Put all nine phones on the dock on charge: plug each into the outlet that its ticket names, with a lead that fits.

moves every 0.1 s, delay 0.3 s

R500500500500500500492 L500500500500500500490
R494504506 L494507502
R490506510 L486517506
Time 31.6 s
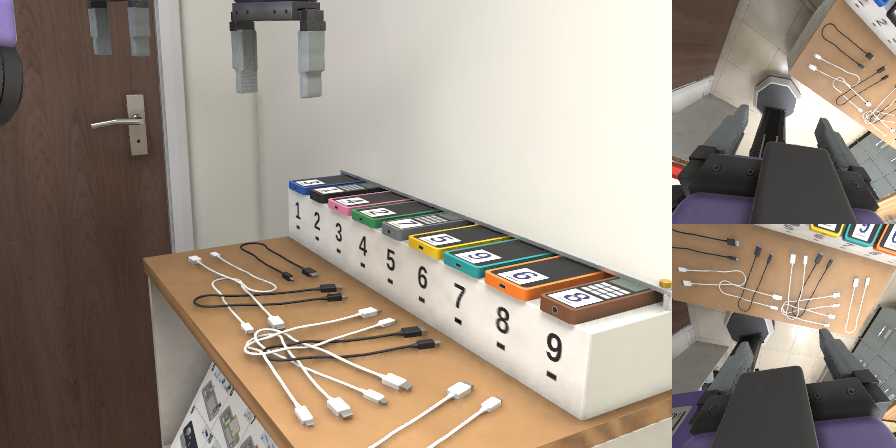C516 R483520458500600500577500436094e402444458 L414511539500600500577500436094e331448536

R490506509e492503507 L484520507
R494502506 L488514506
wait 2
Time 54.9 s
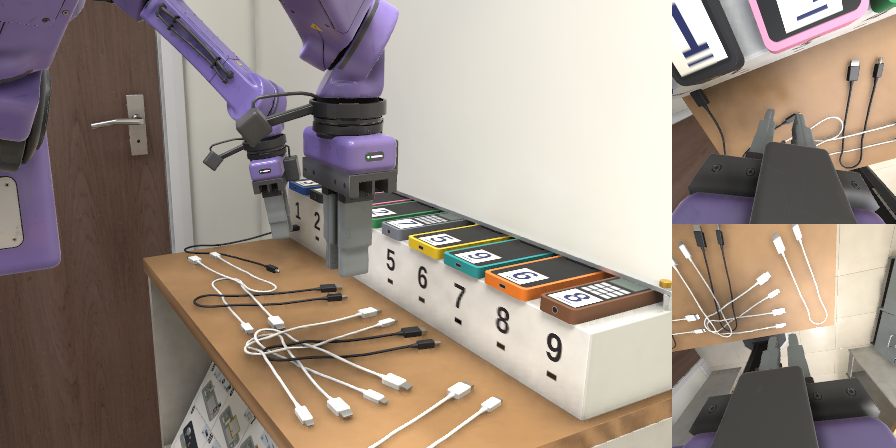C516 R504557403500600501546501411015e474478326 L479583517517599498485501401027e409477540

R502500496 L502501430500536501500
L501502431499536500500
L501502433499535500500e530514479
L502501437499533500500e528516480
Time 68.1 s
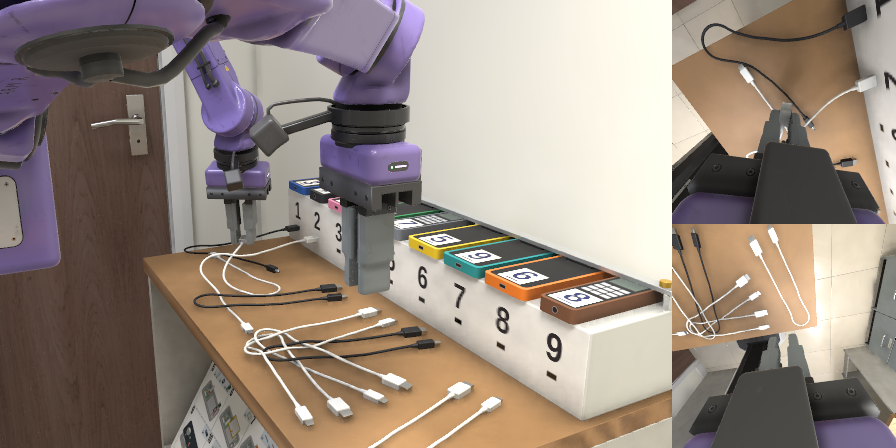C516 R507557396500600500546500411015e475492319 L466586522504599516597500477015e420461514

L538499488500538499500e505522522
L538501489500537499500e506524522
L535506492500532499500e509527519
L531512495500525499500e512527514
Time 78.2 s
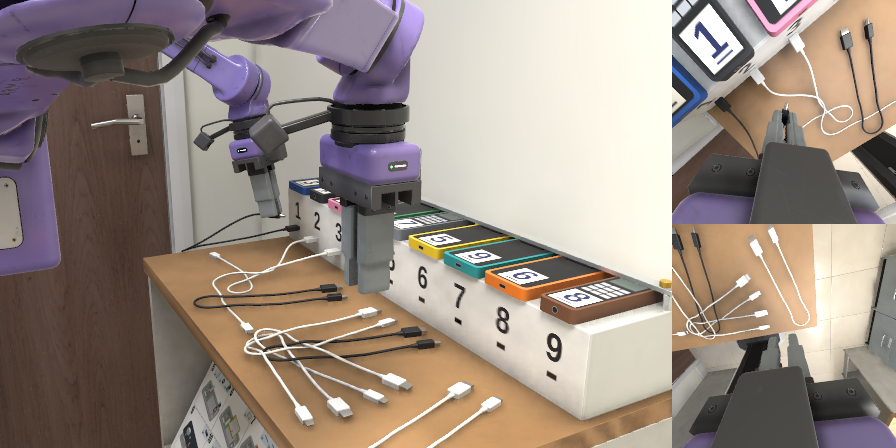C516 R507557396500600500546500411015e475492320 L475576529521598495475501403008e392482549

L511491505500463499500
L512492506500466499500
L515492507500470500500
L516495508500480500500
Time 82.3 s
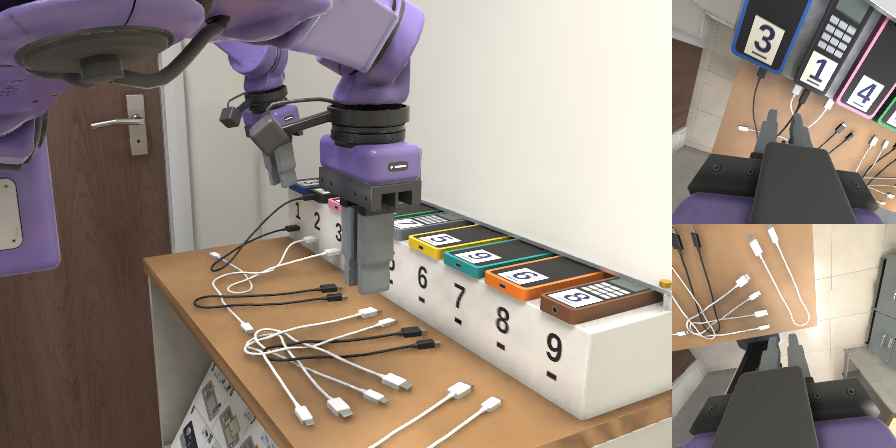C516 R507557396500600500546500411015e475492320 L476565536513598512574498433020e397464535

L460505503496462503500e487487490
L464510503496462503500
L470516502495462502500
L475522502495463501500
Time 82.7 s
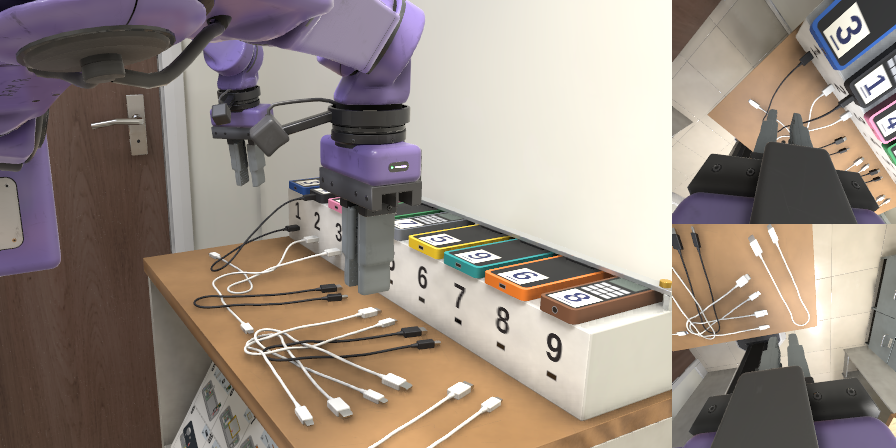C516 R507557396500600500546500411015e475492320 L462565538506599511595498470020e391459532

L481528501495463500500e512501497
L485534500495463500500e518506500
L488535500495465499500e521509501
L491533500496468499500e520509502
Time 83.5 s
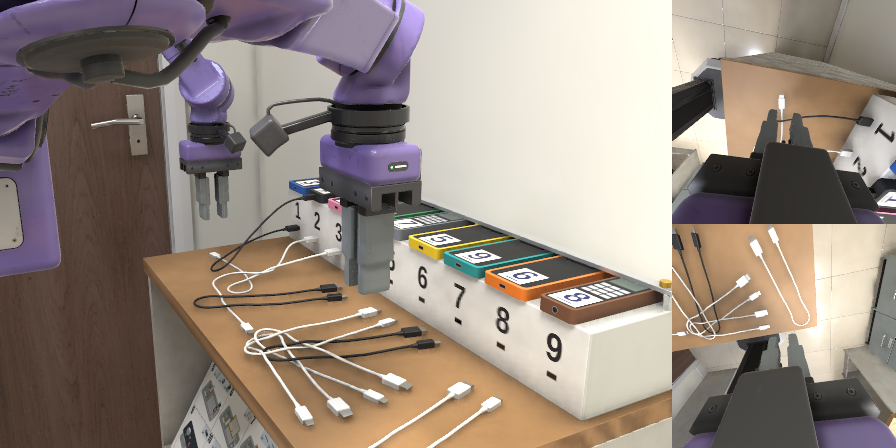C516 R507557396500600500546500411015e475492319 L448582538500600501585500552020e399460530

hold
hold
L503510496500499500500
L505520493
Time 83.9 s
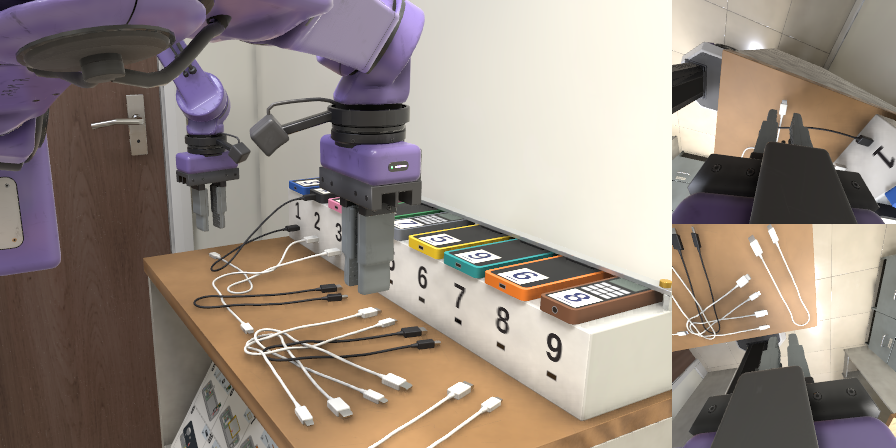C516 R507557396500600500546500411015e475492320 L447585538500600500580500559020e400460530

L507527491500498500500
L506528492
L504524495
L501519498
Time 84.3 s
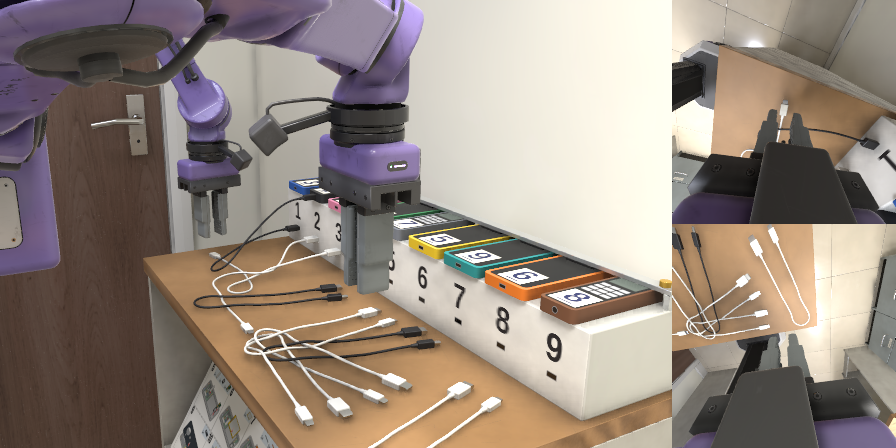C516 R507557396500600500546500411015e475492319 L448590536500600500580500560020e406463529

L500511499
hold
hold
L500500500500500500480
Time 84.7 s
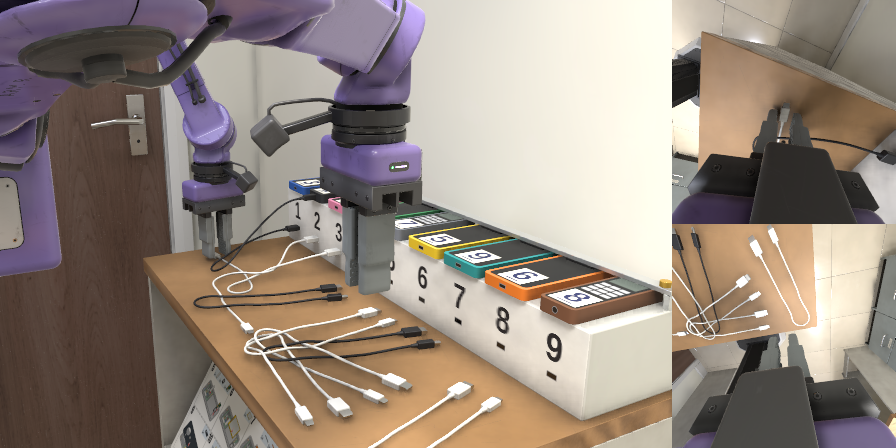C516 R507557396500600500546500411015e475492320 L449597535500600500579500561020e412467529

hold
hold
hold
hold
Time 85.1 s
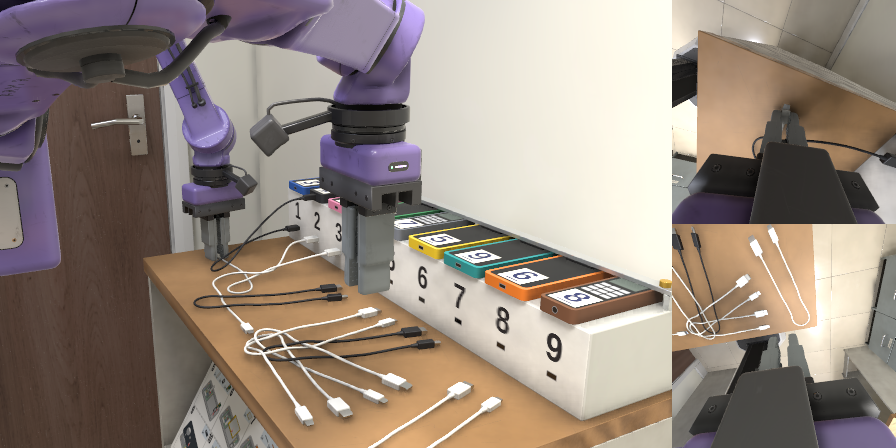C516 R507557396500600500546500411015e475492320 L449597535500600500579500561011e412467529

hold
L500486500e487492502
L501471501500501500500
L503458502500507500500
L506455504500514500500
L510463506500523501500
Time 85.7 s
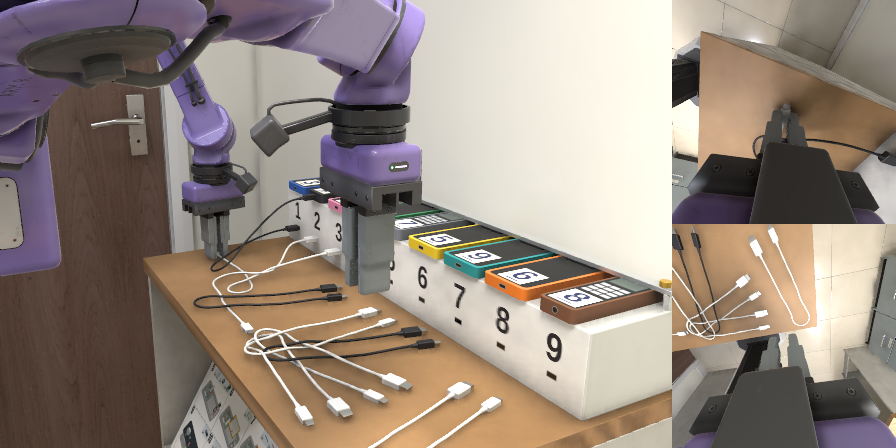C516 R507558396500600500546500411015e475492320 L449593535500600500579500561011e409465530

L514474509500530501500e478503514
L517483511500535501500e485510518
L518487512500537500500e488514519
L518488512500537500500e491514518
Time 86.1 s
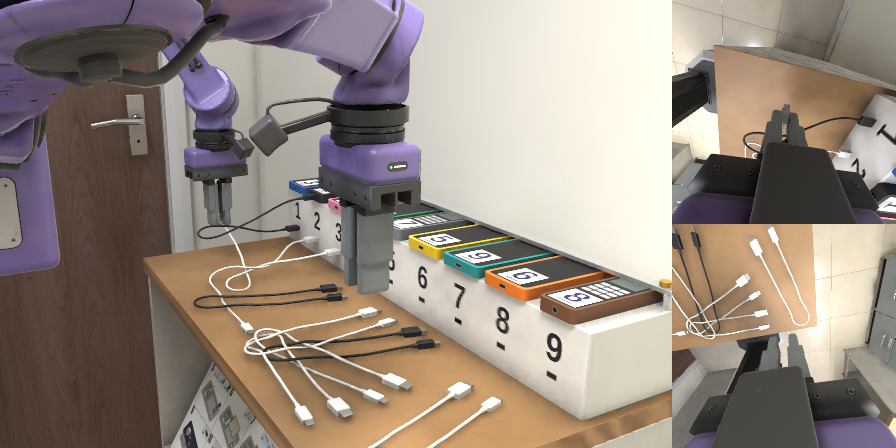C516 R507557396500600500546500411015e475492320 L453580537500600500593500536011e399461531

L517488511500537499500e492515517
L517488511501537499500e493515516
L517488510501537500500
L517488511501537500500
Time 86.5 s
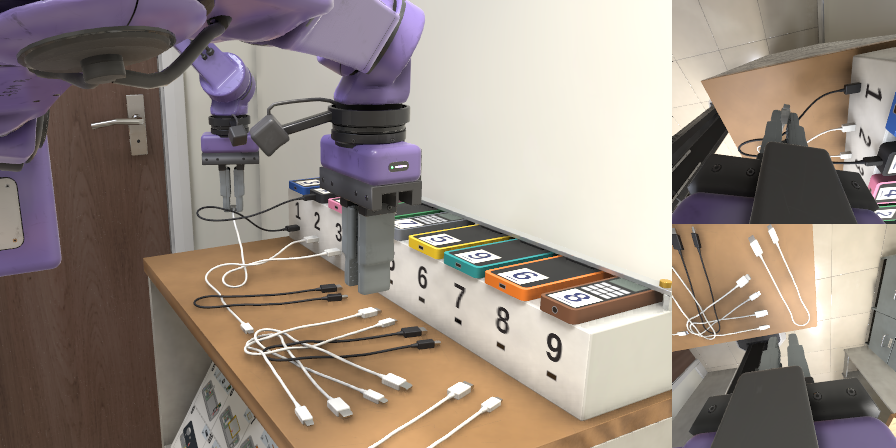C516 R507557396500600500546500411015e475492319 L459575541500600500600500493011e395465537

L518488511500537500500
L518488511500537500500e499516512
L517488511500537500500
L517488511501537499500
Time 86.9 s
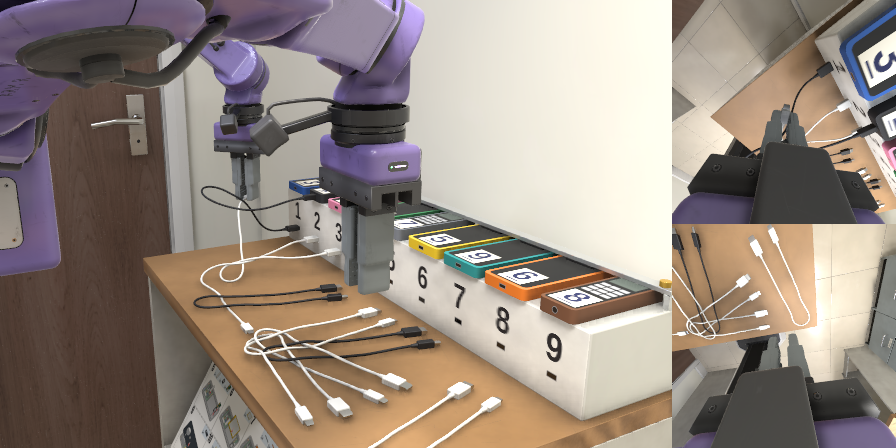C516 R507557396500600500546500411015e475492319 L464572545500600501590500456011e394470542

L517490510500536499500
L517499510500530499500
L517509509500522500500
L517513509
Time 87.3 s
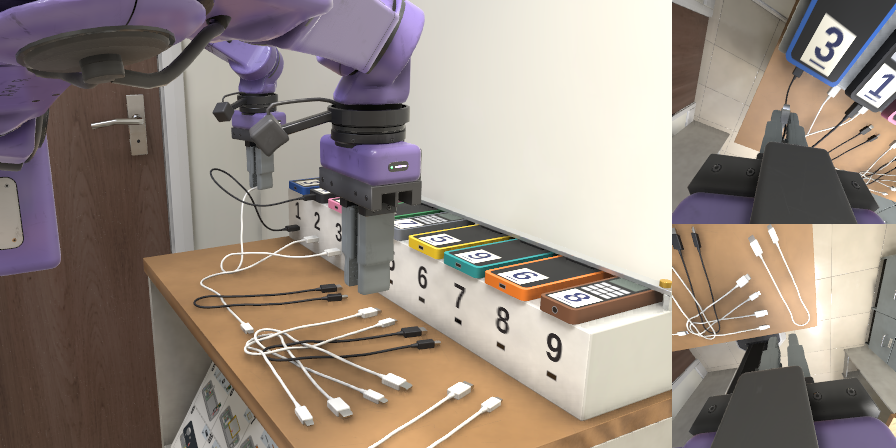C516 R507557396500600500546500411015e475492319 L470568548501600501563500422011e394475545

L516511508501506500500
L511506506
hold
hold
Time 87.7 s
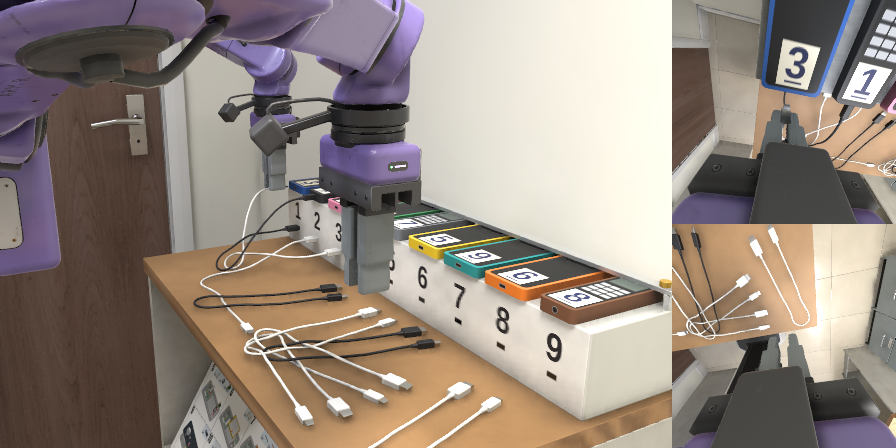C516 R507557396500600500546500411015e475492319 L476571552501600500546500411011e400479546

hold
hold
hold
L502500501
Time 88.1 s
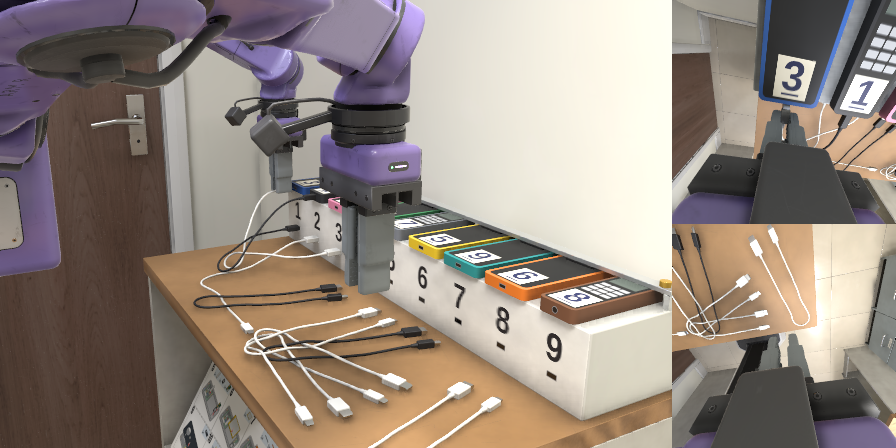C516 R507557396500600500546500411015e475492320 L477572552501600501545500411011e401480545

L503499501499499500500e500504502
L505499502
L506500503
L508500505
L510500505
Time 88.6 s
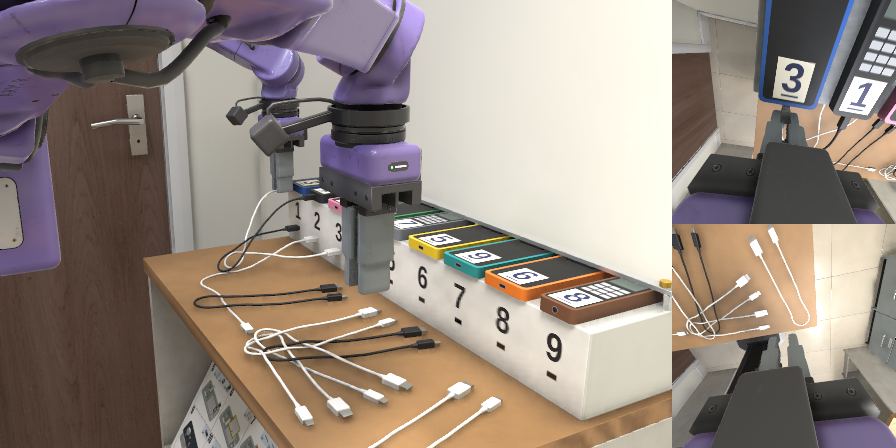C516 R507557396500600500546500411015e475492320 L478571553501600500546500411011e401481546

L511500506501500499500
L511500506
hold
L509500504
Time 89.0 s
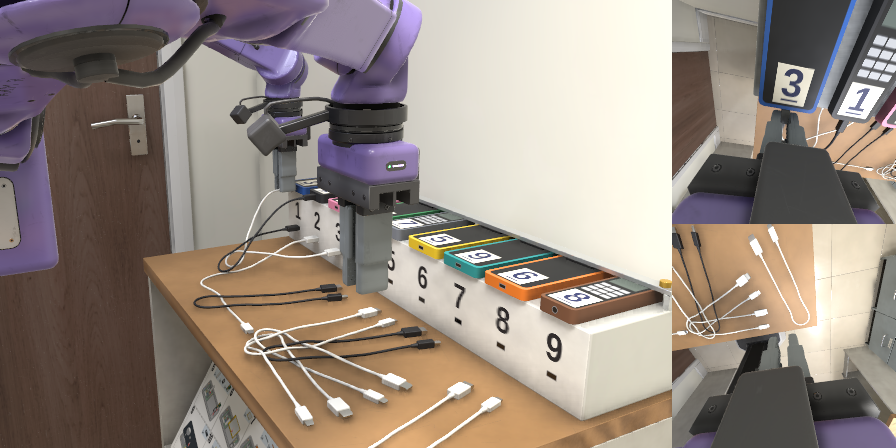C516 R507557396500600500546500411015e475492320 L479571553500600500546500411011e404482545

L505500502
L500500499
R503501501
L499500498
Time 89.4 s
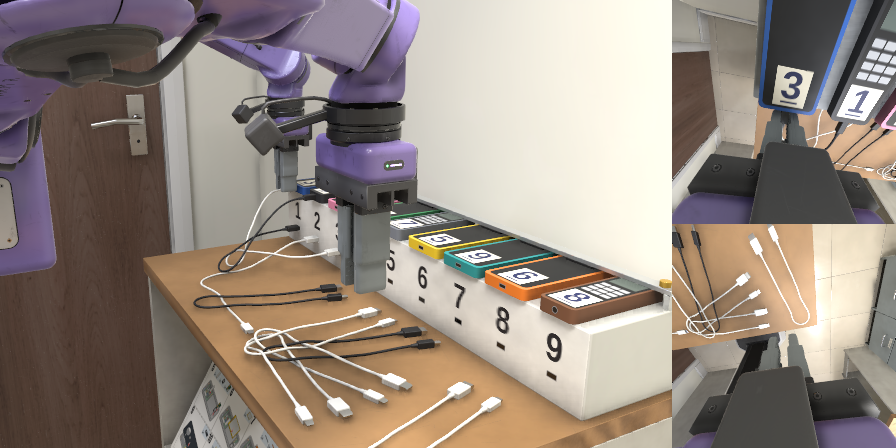C516 R506557396500600500546500411015e475492320 L479571553499600500546500411011e404482545

L499500499
R500500500
hold
hold
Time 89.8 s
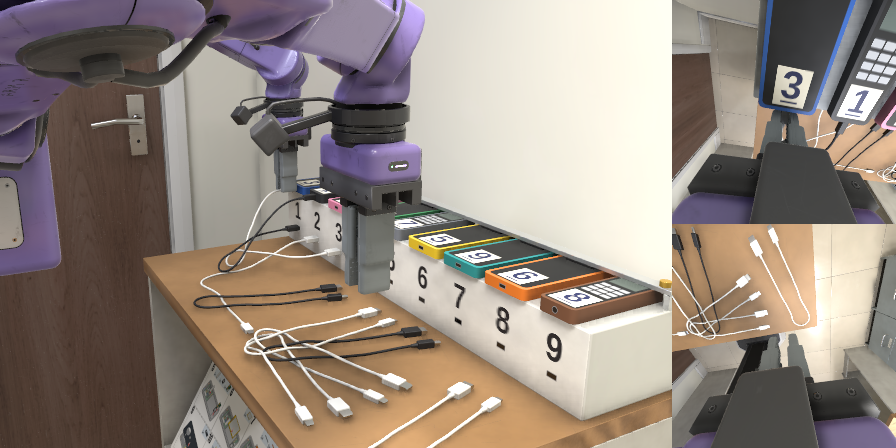C516 R507557396500600500545500411015e475492319 L479571553501600501546500411011e403481545

L500500499499500500515
L500500499499500500512
hold
L500500499500500500500
R505504502500498500500e504501503 L496494498
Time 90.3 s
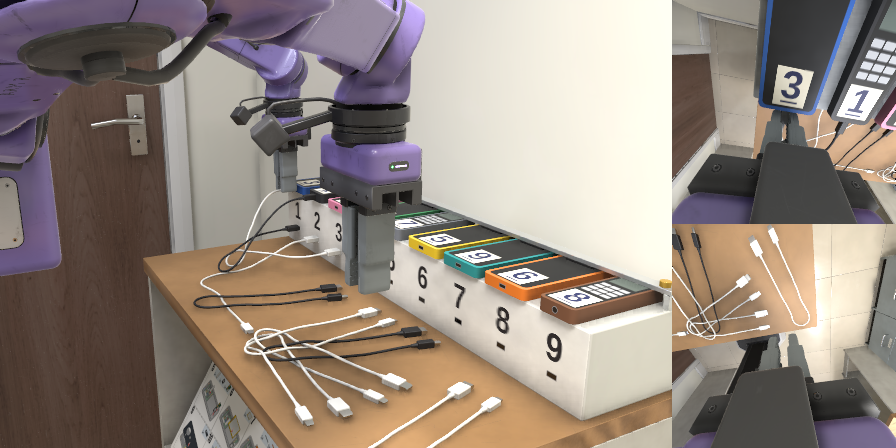C516 R507557396500600500545500411015e475492320 L479572553501600500546500411024e402481545

R515512507500495500500e512499509 L490483494
R528521512500492500503e521492520 L477476485
R539530518500489500500e530487532 L462476473e460481502
R547536522500487500504 L449481463500500501503e451482502
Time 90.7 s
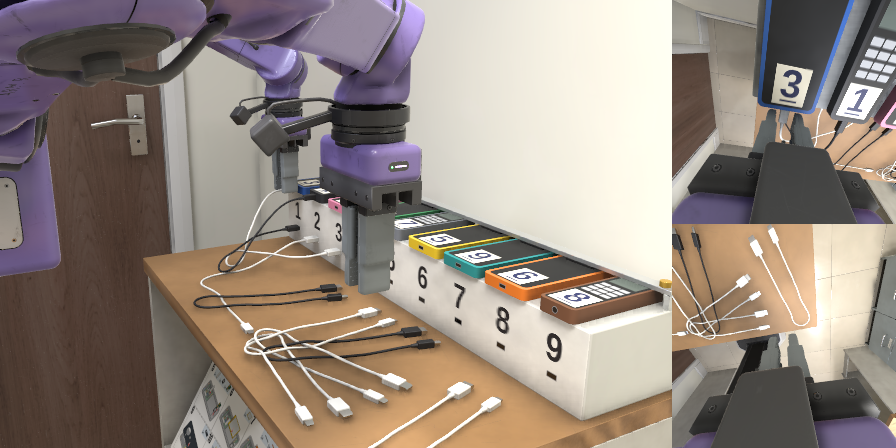C516 R509559397500600500547500412015e476492321 L478570552501600500546500411023e401480545

R551540525501485499500 L441485458e446485500
R552541525501485499500 L439486456e446488498
R551540524502485499500 L440487456499500502500e447492497
R546535521501487499500 L447488460e453495496
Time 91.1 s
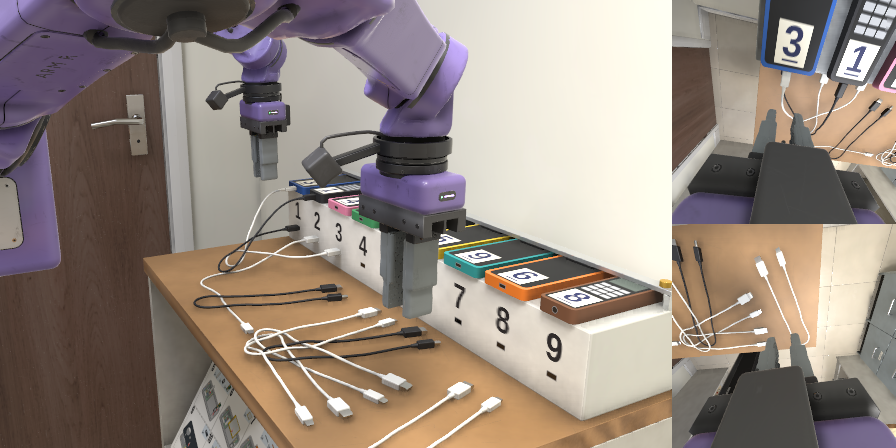C516 R521568403499600499557500418020e487488334 L466563544502600501546500411026e385473546

R537528517501489499500 L457491467e463498495
R526519512501493499503 L470494478
R514510507 L483497488
hold
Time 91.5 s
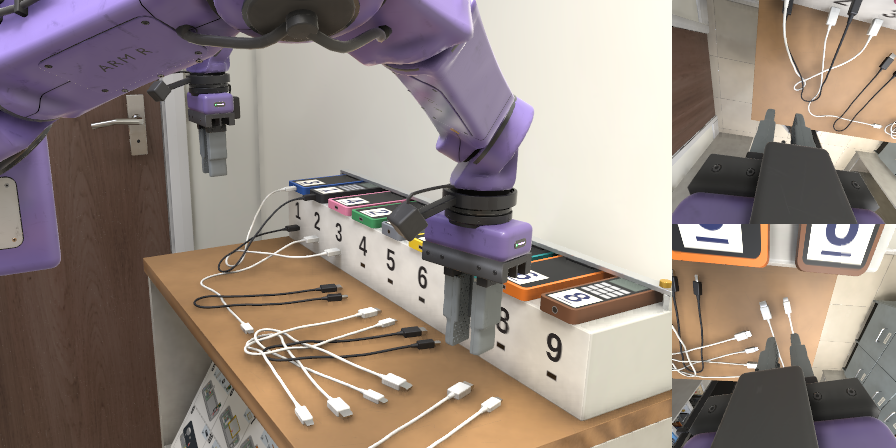C516 R537581410499600499570500428020e497491348 L447559529501600500546500411026e368471544

hold
hold
hold
R500500500
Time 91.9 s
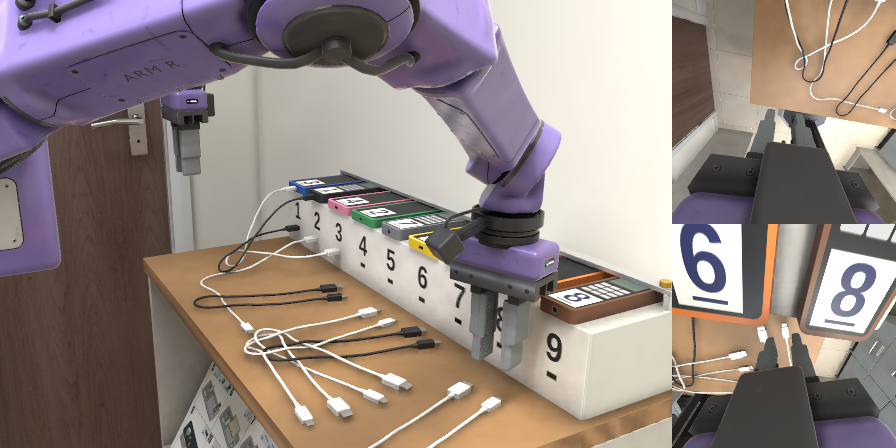C516 R542585413499600500573500432023e499493351 L441557525500600500546500411026e365471544

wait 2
R497510497500501499500
R495520494500502499500
R494527492500503500500
R494528493500503500500
R496524495
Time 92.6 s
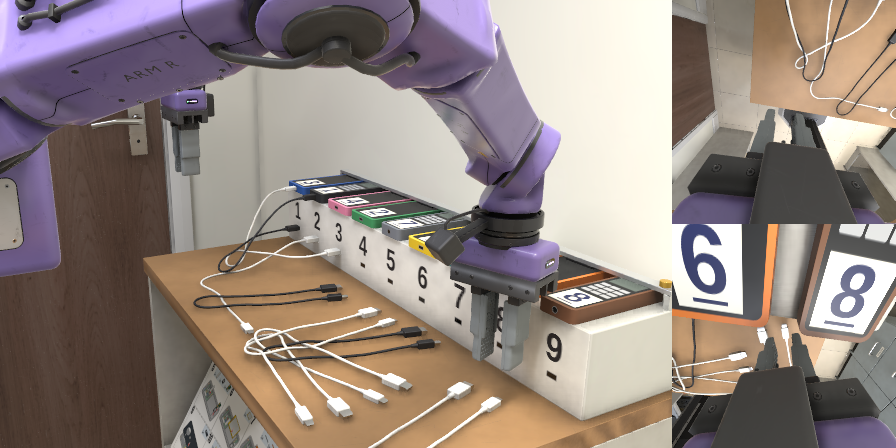C516 R542586413500600500573500431023e499493351 L441557525500600500546500411026e365471544

R498519498
R499511500
R500505500
hold
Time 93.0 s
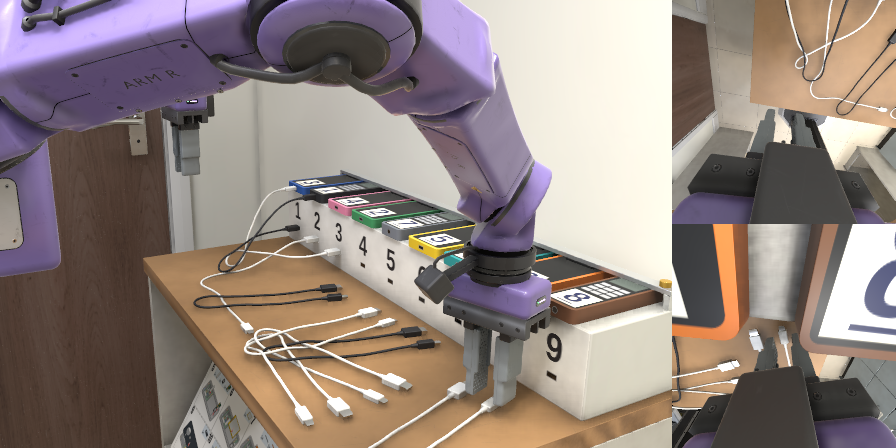C516 R540595410500600500570500429023e500496352 L441557525500600500546500411026e365471544

R500500500500500500477
hold
hold
hold
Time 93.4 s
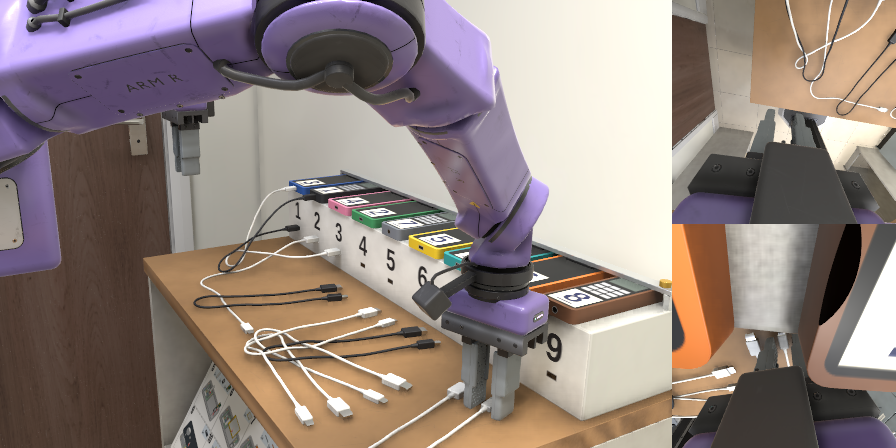C516 R540597410500600500570500429023e500497352 L441557525500600500546500411026e365471544

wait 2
R499490501500499500500
R497481504500498500500e496493494
R492480513500493500500e498493499
R486486522500487500500e501494507
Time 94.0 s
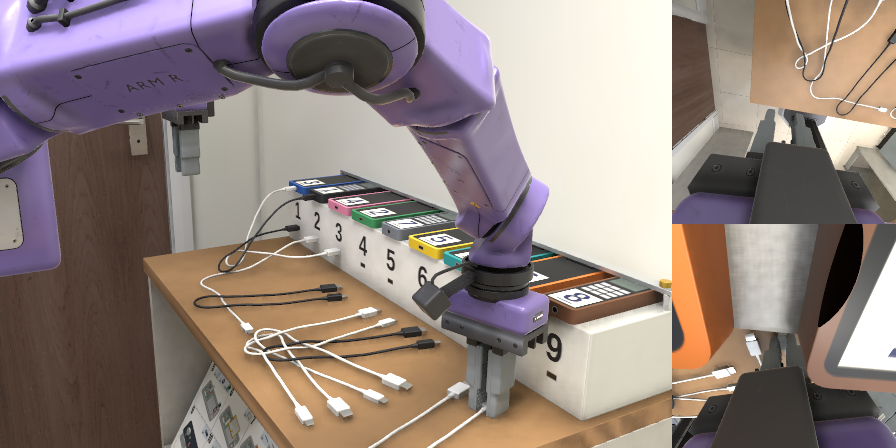C516 R540597410500600500570500429011e500496352 L441557525500600500546500411026e365471544

R480494530500483500500e504496514
R479498533500481500500e505498517
R478500534500481500500
R479501533500481500500
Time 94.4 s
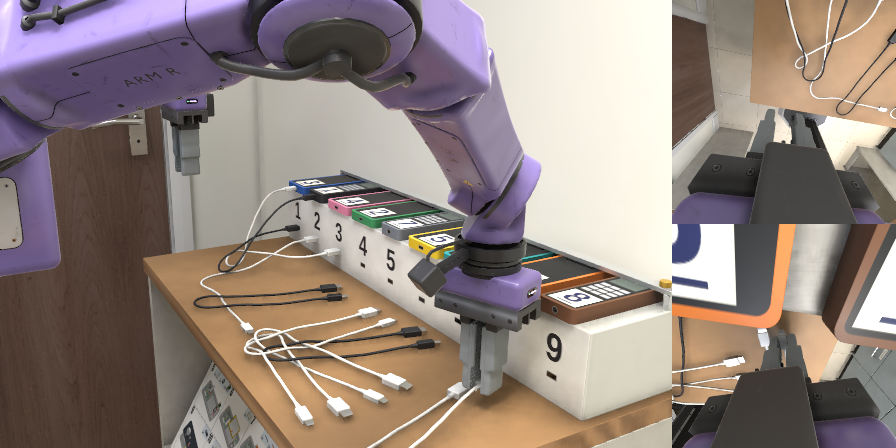C516 R537592415500600500577500436011e500494353 L441557525500600500546500411026e365471544

R483505527500485500500
R487511519500489500500
R493515511
R497516505501497500500
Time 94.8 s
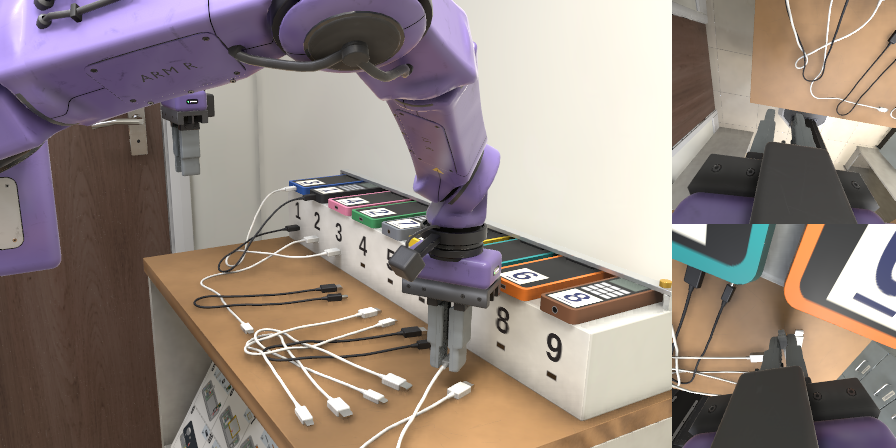C516 R530591426501600500589499455011e502494361 L441557525500600500546500411026e365471544

R499512501
R500506499500499500514
R500502500500500500513
R500500500
